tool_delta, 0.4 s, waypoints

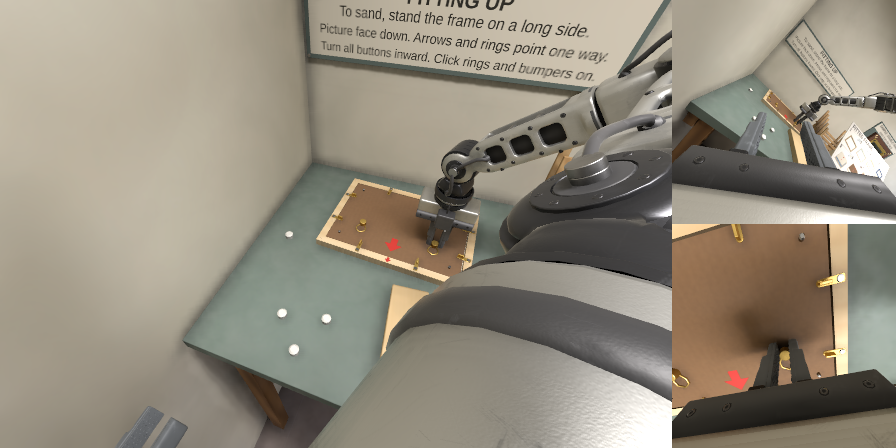R 224 512 448, 0 100 1, 92 0 -39, 15. L -191 389 72, 37 0 93, 77 -55 -31, 49. Base. Head -47 46. Camera 540, 0 72 70, 100 0 0

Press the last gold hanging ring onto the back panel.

R500500489500500500486 L500500501500500500500 B500500500
